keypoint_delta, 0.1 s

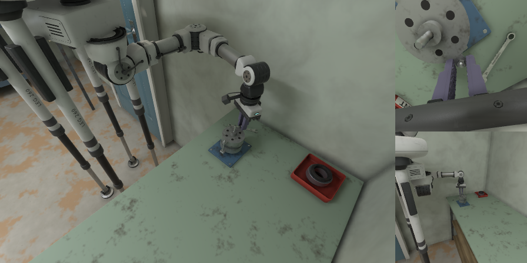R 183 518 510, 0 100 -1, -33 1 94, 16. Base. Camera 624, 1 74 68, 100 -1 0

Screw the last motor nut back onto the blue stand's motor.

R499500501517500509486500488 B500500500
